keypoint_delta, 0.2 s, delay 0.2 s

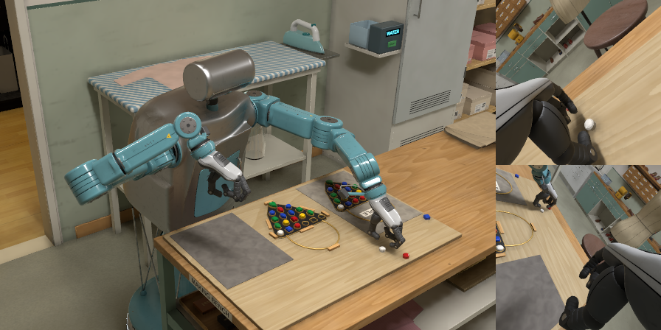R -43 815 1361, 0 100 0, 89 0 -45, 21, tips 17 21 107, 17 72 108, 6 44 74. L 391 989 1423, 0 100 0, -68 0 73, 21, tips 17 -22 106, 17 -72 108, 6 -44 74. Base. Camera 1842, 0 46 89, 100 -1 0

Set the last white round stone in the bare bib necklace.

R500500500496501502504501498t500500500i500500500m500500500 L498519497505500493493500506t501495500i501508500m500500500 B500500500
